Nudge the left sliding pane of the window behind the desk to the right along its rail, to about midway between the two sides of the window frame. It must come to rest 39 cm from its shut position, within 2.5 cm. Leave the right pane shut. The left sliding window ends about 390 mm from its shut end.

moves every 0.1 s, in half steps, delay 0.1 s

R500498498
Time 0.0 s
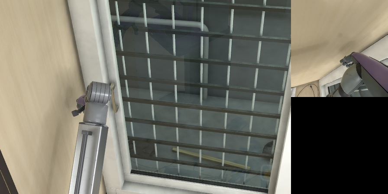C543 R428808550500600500448500586093t515490622i521603619m504605623r487605619l472601598e441774509

R502500498502500498500
R504502500504500494500
R508506502509500485500
R512510505513500475500
R518516507518502465500
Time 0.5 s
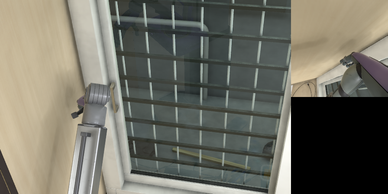C543 R429809551507600504448500586093t515490622i521603619m504605623r487605619l472601598e440774508

R525520509524502457500
R526522507527500452500
R526524507527500452500
R526524507527500452500
R524524507527502454500
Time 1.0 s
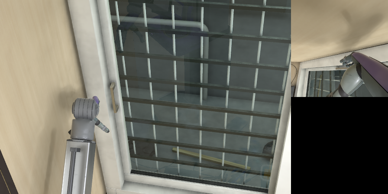C543 R437814554543587524449501586093t515490622i521603619m504605623r487605619l472601598e430783501

R524524505525502454500
R524524505524502457500
R524524505524500457500
R526524505524500457500
R526526505526500456500
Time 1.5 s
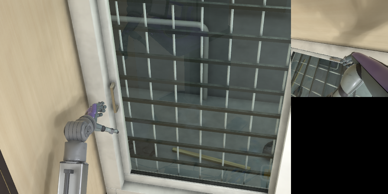C543 R444820557571558540451501587093t515490622i521603619m504605623r487605619l472602598e422800494

R526528505526502456500
R526528503526502456500
R526526503524502457500
R524522503520500461500
R522518503518500467500
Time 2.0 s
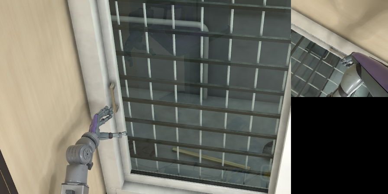C543 R452825558586518547452500588093t515490622i521603619m504605623r487605619l472602598e420822489

R516514501513500477500
R508510500509500485500
R504504498506500492500
hold
hold
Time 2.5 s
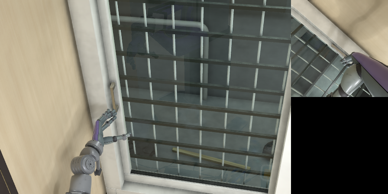C543 R455827559588500548452500588093t515490622i521603619m504605623r487605619l472602598e421834488

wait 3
R500498498
hold
R502498498
hold
hold
Ri500503499m500503499r500503499l499502499
Ri502508497m500516495r498511495l497506496
Ri502506497m500516494l496504497
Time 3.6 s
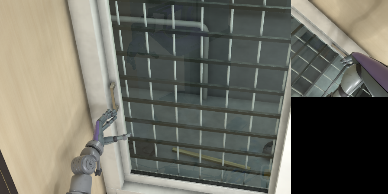C543 R455827559588500548452500588093t515490622i521604619m504606623r487606619l472602598e422834488

Ri503506497m501516494r498509495l496504497
Ri502507496m501516492r498508495l496504496
Ri502511494m500515491r498509494l496508494
Ri501512493m500515490r499511492l497508493
Ri501511493m500513490r499511492l497509492
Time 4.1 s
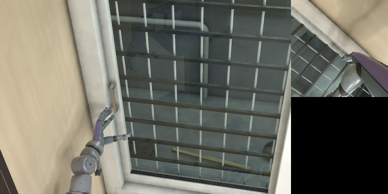C543 R455827559588500548452500588093t515490622i525616613m505631613r484621611l466610592e422834488

Ri501509493m500509492r499511491
Ri501508494m500507494r499510491l499504496
Ri501507493m500505495l499503496
Ri501508492m500503497r499505495l499503496
Rm500503497r499504495
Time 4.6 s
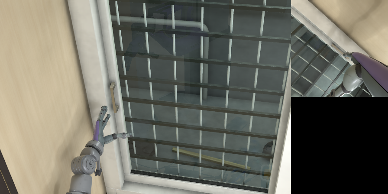C543 R455827559588500548452500588093t515489622i526631603m504646601r483637599l463619584e422834488

Ri500505495r499504495
Ri500504495r500503496
Ri500504495m500502499
Ri500503496
hold
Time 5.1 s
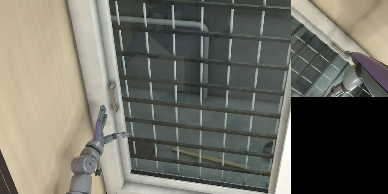C543 R455827559588500548452500588093t515490622i527639594m504649598r482642593l462621581e422834488

hold
R505508524
R511516549
R513520561
R513518559
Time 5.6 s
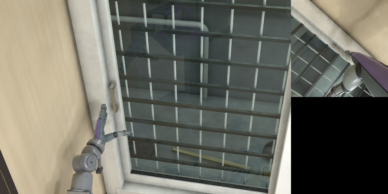C543 R456829563588500548452500588093t515490622i527640592m504650597r482642593l462621581e423835492

R513518553
R511514549
R510508541
R510502537
R510498531
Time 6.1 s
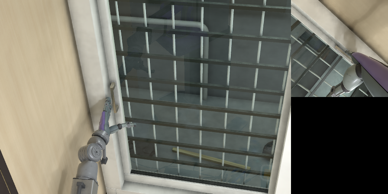C543 R459833577588500548452500588093t515490622i527640592m504650597r482642593l462621581e425838505

R509498526m500502497
R511500515500504500500i501502497r500502497
R514500503500506500500i501504495m500503496r499504494
R518498495500508500500i501504494m500504494r499504494
R525498489500510500500i501503495m500504494r499503494
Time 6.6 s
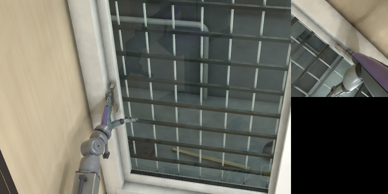C543 R461833583588500547453500588093t515490622i527644588m504652594r482645589l462621581e427838511

R533498482498516500500i501500499m500502496r499501498
R545500477498520500500i501496506m499499502r499497505
R560500471500526500500i501491514m500493511r500490514
R582500463500532500500i501491514m500491515r500491514
R604500456500536502500i502491514
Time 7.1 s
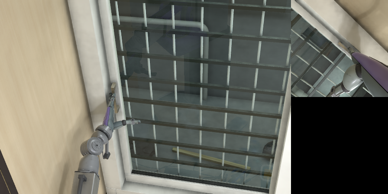C543 R464833580592499539461500592093t515490622i528650576m504660580r481651577l462621581e427838511

R618500455500534502500i502491514m500490515r499490514
R626500457i502491514m500490515r499490514
R628500461i502491514m500490515r499490514
R624500463498512502500i501490513m500489514
R624500463i500490513m499489514
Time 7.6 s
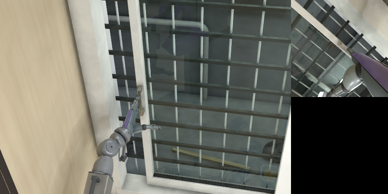C543 R488833571597499525475500597093t515490622i528647582m505657587r482648583l462621581e441838508

R628500463i500490513m499489514r499492511
R632500460i499490512m499489513r499492511
R632500460i499492511m499490512
R632500460r500490512
R632500458i499494509m499492511r500489513
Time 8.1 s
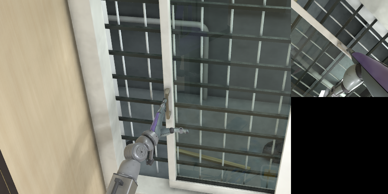C543 R513833565597499524476500597093t515490622i527645585m504654591r481646586l462621581e463838504

R628500459m500493509r501489513
R620500461i499492510m500493509
R610500466i500490513m501489514
R594500469i500490513m501488514r502490512
R581498471i501489513
